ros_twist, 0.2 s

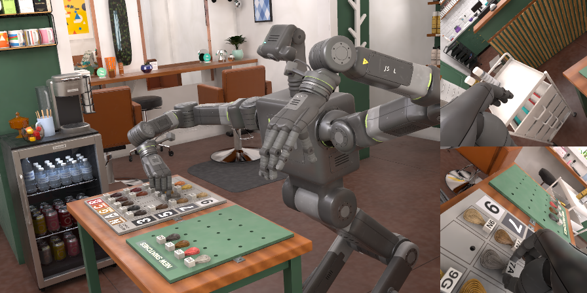R 398 -274 879, 0 0 -100, 1 100 0, 8, tips 16 32 124, 16 65 125, 6 45 63, -10 42 56, -22 41 52. L 440 433 1149, 0 0 -100, -100 0 0, 96, tips 15 12 123, 21 -106 124, 4 -106 125, -13 -107 122, -28 -104 102. Base. Camera 1007 1127 1430, -50 -83 -26, -84 53 -8

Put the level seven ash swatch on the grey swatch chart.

right_twist: {linear: {x: -0.003, y: 0.003, z: -0.004}, angular: {x: 0.00, y: 0.00, z: 0.00}}
right_gripper: {position: 0.000}
right_thumb: {thumb_x: -0.003, thumb_y: -0.072, thumb_z: 0.023}
right_index: {index_x: -0.007, index_y: 0.073, index_z: 0.024}
right_middle: {middle_x: 0.000, middle_y: 0.000, middle_z: 0.000}
right_ring: {ring_x: 0.000, ring_y: 0.000, ring_z: 0.000}
right_little: {little_x: 0.000, little_y: 0.000, little_z: 0.000}
left_twist: {linear: {x: 0.000, y: 0.000, z: 0.000}, angular: {x: 0.00, y: 0.00, z: 0.00}}
left_gripper: {position: 0.096}
left_thumb: {thumb_x: 0.000, thumb_y: 0.000, thumb_z: 0.000}
left_index: {index_x: 0.000, index_y: 0.000, index_z: 0.000}
left_middle: {middle_x: 0.000, middle_y: 0.000, middle_z: 0.000}
left_ring: {ring_x: 0.000, ring_y: 0.000, ring_z: 0.000}
left_little: {little_x: 0.000, little_y: 0.000, little_z: 0.000}
cmd_vel: {linear: {x: 0.000, y: 0.000}, angular: {z: 0.00}}
